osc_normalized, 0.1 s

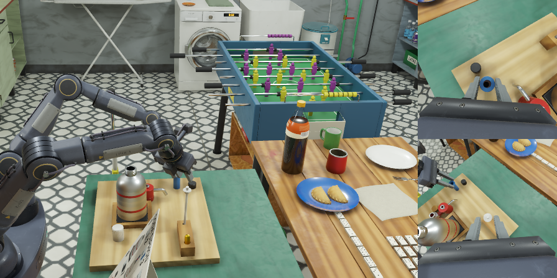R 643 -87 259, 34 41 -85, 77 -64 0, 30. L 647 205 94, 42 -33 -84, -61 -79 0, 34. Base. Camera 499 -1351 1041, 15 88 -46, 99 -14 5

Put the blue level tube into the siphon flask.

[0.000, 0.000, 0.000, 0.000, 0.000, 0.000, 0.46, 0.000, 0.000, 0.028, 0.000, 0.000, 0.000, 0.49, 0.000, 0.000, 0.000]
